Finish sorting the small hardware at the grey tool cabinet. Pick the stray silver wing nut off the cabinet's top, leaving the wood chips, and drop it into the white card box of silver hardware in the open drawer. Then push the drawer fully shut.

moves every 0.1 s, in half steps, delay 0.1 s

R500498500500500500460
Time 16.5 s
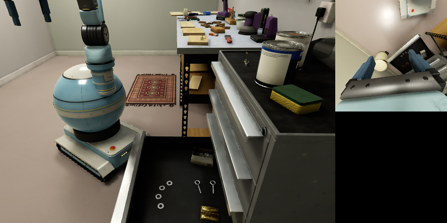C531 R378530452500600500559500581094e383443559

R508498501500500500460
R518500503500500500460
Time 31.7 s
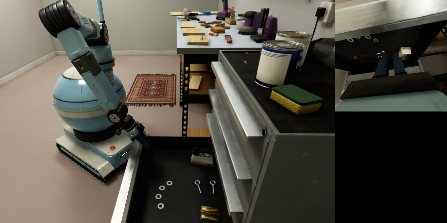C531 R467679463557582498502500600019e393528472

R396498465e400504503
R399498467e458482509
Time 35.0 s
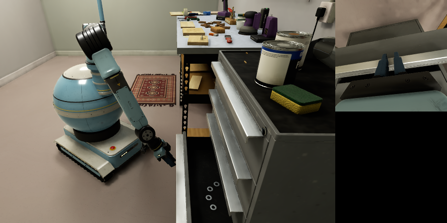C531 R505697448557582498503500600019e421550473

R608496500
R599496500e593518543
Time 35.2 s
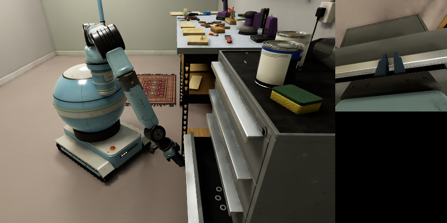C531 R516697448557582499503500600019e434551477

R588496500e579520540
R572496498e565520537
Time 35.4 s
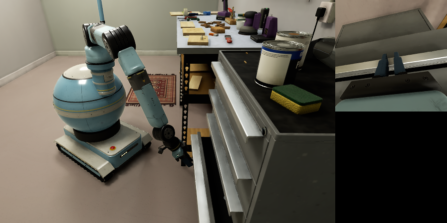C531 R526697448557582499503500600019e444552482

R560496500e552518531
R546496499
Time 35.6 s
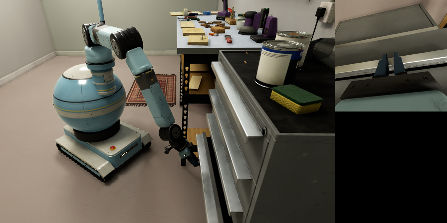C531 R533697448557582499502500600019e451554486

R537496500
R530496499
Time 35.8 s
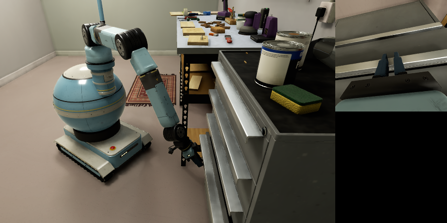C531 R537697448557582499503500600019e456556489

R528496500
R523496501
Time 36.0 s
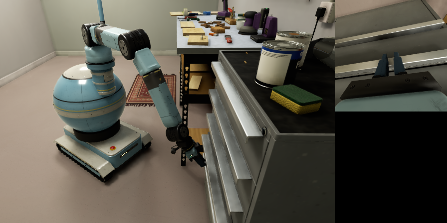C531 R540697448557582499503500600019e459557491

R519498501
hold
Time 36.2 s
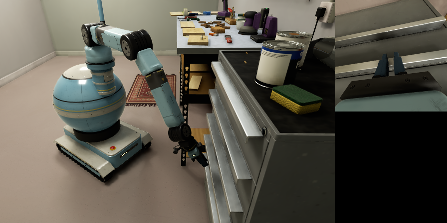C531 R543697448557582499502500600019e461558493

R503496499
hold
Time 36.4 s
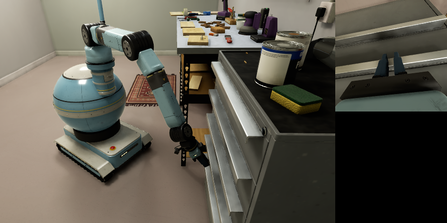C531 R544697448557582499502500600019e462559493

hold
hold
R487492501500500500540
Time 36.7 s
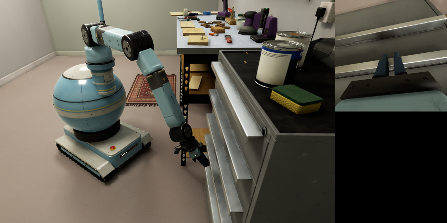C531 R544697448557582499502500600019e462559493

R471486502500500500540
R452476501500500500540
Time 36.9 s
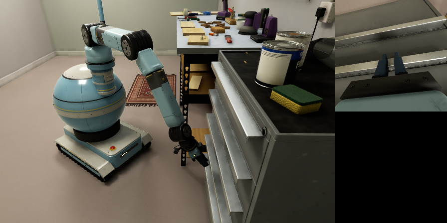C531 R541696448557582498502500600029e460557492

R438472504500500500540e443458465
R435470502500500500540e437458462
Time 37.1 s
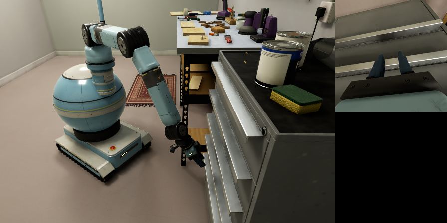C531 R535693448557582498503500600047e454552488

R443474503500500500540
R460480503500500500537
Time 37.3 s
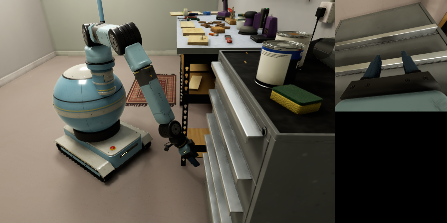C531 R529691448557582498503500600065e448548485

R471486502
R487492501
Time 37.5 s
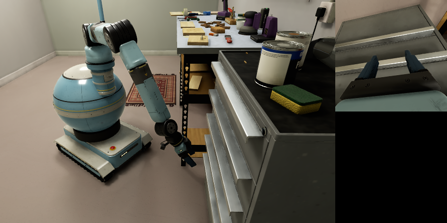C531 R526690448557582498503500600079e446547484

hold
hold
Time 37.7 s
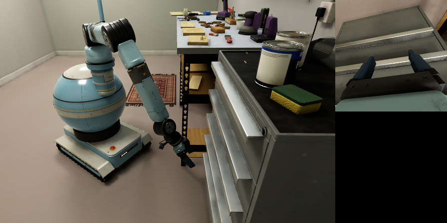C531 R525689448557582498503500600093e444546483

hold
hold
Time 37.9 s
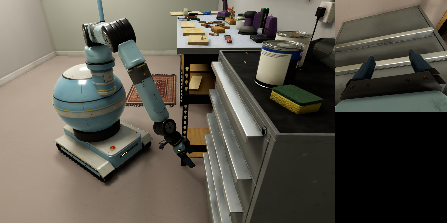C531 R525689448557582498503500600093e444546483

hold
hold
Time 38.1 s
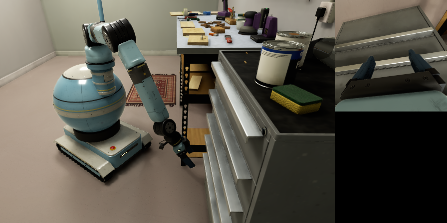C531 R525689448557582498503500600093e445546483

hold
hold
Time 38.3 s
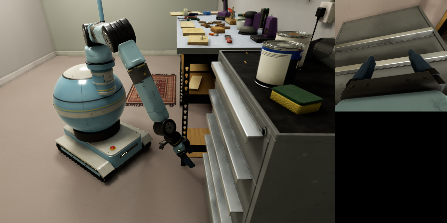C531 R525689448557582498503500600093e445546483

hold
hold
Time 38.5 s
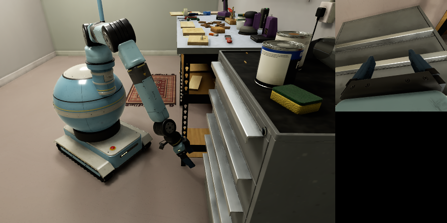C531 R525689448557582498503500600093e445546483

done
